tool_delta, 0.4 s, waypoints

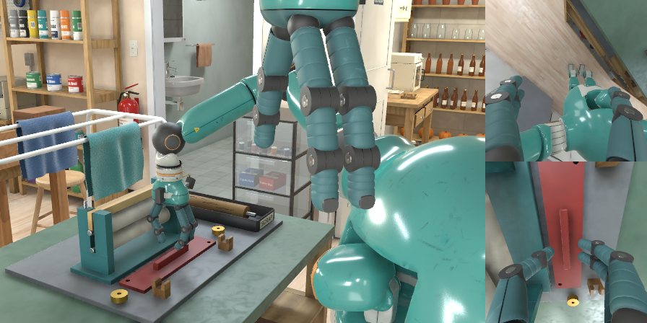R -155 484 1065, 0 100 0, 88 0 -48, 36, tips 0 -27 146, 12 26 146, -12 26 146. L 40 91 349, 0 100 0, -27 0 96, 126, tips 0 75 145, 12 -74 147, -12 -74 147. Base. Camera 1416, 0 27 96, 100 -1 0

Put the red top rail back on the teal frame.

R501499525500500500483t500514496i500490498m500490498 L500500500 B500500500
